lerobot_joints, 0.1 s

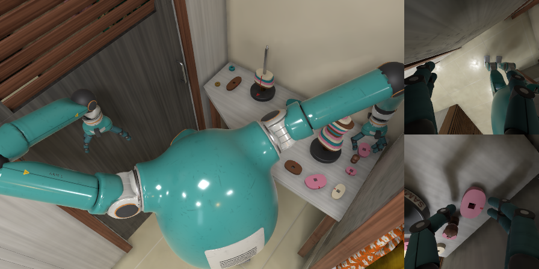R joints 55 122 -125 93 -42 37 -119, 2 -676 25, -15 7 -99, -44 -90 0, 58, tips 0 -38 146, 12 37 147, -12 37 146. L joints 0 134 24 135 -55 70 -43, 278 282 285, 7 7 -100, -8 -99 -8, 126, tips 0 75 145, 12 -74 147, -12 -74 147. Torso joints 485. Base. Camera -387 74 1113, 55 -11 -82, -34 -93 -10
{"right_j1.pos": 55.1, "right_j2.pos": 121.9, "right_j3.pos": -125.4, "right_j4.pos": 92.7, "right_j5.pos": -41.7, "right_j6.pos": 36.7, "right_j7.pos": -119.2, "right_grip.pos": 46, "right_thumb_x.pos": 0.0, "right_thumb_y.pos": -38.1, "right_thumb_z.pos": 145.8, "right_index_x.pos": 11.5, "right_index_y.pos": 37.4, "right_index_z.pos": 146.5, "right_middle_x.pos": -11.5, "right_middle_y.pos": 37.1, "right_middle_z.pos": 146.5, "left_j1.pos": 0.3, "left_j2.pos": 134.1, "left_j3.pos": 23.9, "left_j4.pos": 134.7, "left_j5.pos": -54.8, "left_j6.pos": 69.6, "left_j7.pos": -43.4, "left_grip.pos": 100, "left_thumb_x.pos": 0.0, "left_thumb_y.pos": 75.1, "left_thumb_z.pos": 145.4, "left_index_x.pos": 11.5, "left_index_y.pos": -74.1, "left_index_z.pos": 146.5, "left_middle_x.pos": -11.5, "left_middle_y.pos": -74.1, "left_middle_z.pos": 146.5, "t1.pos": 484.9, "forward.pos": 0.0, "left.pos": 0.0, "turn_left.pos": 0.0}

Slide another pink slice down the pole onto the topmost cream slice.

{"right_j1.pos": 55.2, "right_j2.pos": 120.9, "right_j3.pos": -126.3, "right_j4.pos": 92.3, "right_j5.pos": -40.7, "right_j6.pos": 35.7, "right_j7.pos": -119.7, "right_grip.pos": 29, "right_thumb_x.pos": 0.0, "right_thumb_y.pos": -26.1, "right_thumb_z.pos": 145.8, "right_index_x.pos": 11.5, "right_index_y.pos": 25.5, "right_index_z.pos": 146.5, "right_middle_x.pos": -11.5, "right_middle_y.pos": 25.2, "right_middle_z.pos": 146.5, "left_j1.pos": 0.3, "left_j2.pos": 134.1, "left_j3.pos": 23.9, "left_j4.pos": 134.7, "left_j5.pos": -54.8, "left_j6.pos": 69.6, "left_j7.pos": -43.4, "left_grip.pos": 100, "left_thumb_x.pos": 0.0, "left_thumb_y.pos": 75.2, "left_thumb_z.pos": 145.4, "left_index_x.pos": 11.5, "left_index_y.pos": -74.1, "left_index_z.pos": 146.5, "left_middle_x.pos": -11.5, "left_middle_y.pos": -74.1, "left_middle_z.pos": 146.5, "t1.pos": 484.9, "forward.pos": -0.1, "left.pos": 0.0, "turn_left.pos": 0.0}
